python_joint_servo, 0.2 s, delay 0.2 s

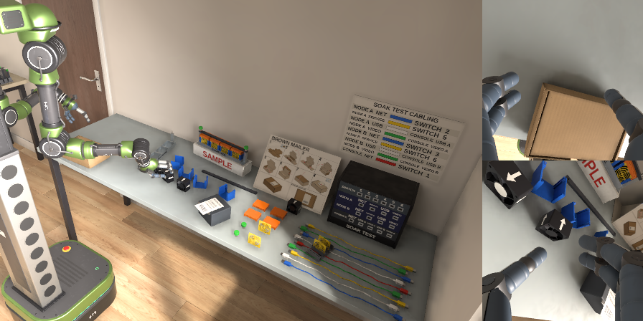R joints 52 -12 103 21 -88 -11, 402 -476 140, 71 -28 -64, 37 -63 68, 37, tips 0 -27 146, 12 27 146, -12 26 147. L joints 21 -8 105 53 -86 81, 483 249 171, 33 -10 -94, 26 -95 20, 99, tips 0 58 146, 12 -58 147, -12 -57 146. Torso joints 797. Base. Camera -670 -1455 1143, 75 40 -54, 51 -86 7
right.servo_j([0.902, -0.208, 1.795, 0.372, -1.541, -0.191])
right.gripper.move(0.037)
right.move_thumb(0.000, -0.027, 0.146)
right.move_index(0.012, 0.027, 0.146)
right.move_middle(-0.012, 0.026, 0.147)
left.servo_j([0.363, -0.136, 1.832, 0.917, -1.493, 1.417])
left.gripper.move(0.099)
left.move_thumb(0.000, 0.058, 0.146)
left.move_index(0.012, -0.058, 0.147)
left.move_middle(-0.012, -0.057, 0.146)
torso.move(0.797)
base.move(0.000, 0.000, 0.000)

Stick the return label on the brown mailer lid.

right.servo_j([1.245, -0.084, 1.557, 0.351, -1.314, -0.776])
right.gripper.move(0.036)
right.move_middle(-0.012, 0.026, 0.146)
left.move_index(0.012, -0.057, 0.147)
